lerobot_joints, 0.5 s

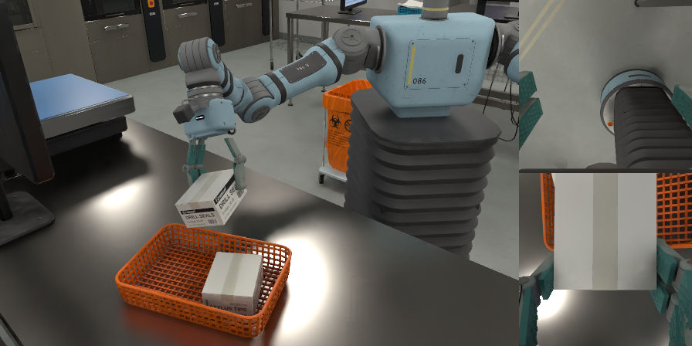R joints 53 58 72 -121 106 15, 462 -522 143, 47 11 -88, -39 -86 -32, 77. L joints 65 0 45 0 -110 0, 552 212 0, 0 0 -100, 0 -100 0, 120. Torso joints 306. Camera 1148 -455 529, -88 1 -47, 3 100 -3
{"right_j1.pos": 52.8, "right_j2.pos": 58.4, "right_j3.pos": 71.6, "right_j4.pos": -120.6, "right_j5.pos": 105.9, "right_j6.pos": 15.2, "right_grip.pos": 64, "left_j1.pos": 65.1, "left_j2.pos": 0.0, "left_j3.pos": 44.8, "left_j4.pos": -0.1, "left_j5.pos": -109.8, "left_j6.pos": 0.0, "left_grip.pos": 100, "t1.pos": 306.4}

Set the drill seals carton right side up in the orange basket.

{"right_j1.pos": 59.2, "right_j2.pos": 49.5, "right_j3.pos": 58.5, "right_j4.pos": -143.9, "right_j5.pos": 97.9, "right_j6.pos": -11.1, "right_grip.pos": 57, "left_j1.pos": 65.0, "left_j2.pos": 0.0, "left_j3.pos": 45.1, "left_j4.pos": 0.0, "left_j5.pos": -110.0, "left_j6.pos": -0.1, "left_grip.pos": 100, "t1.pos": 306.4}
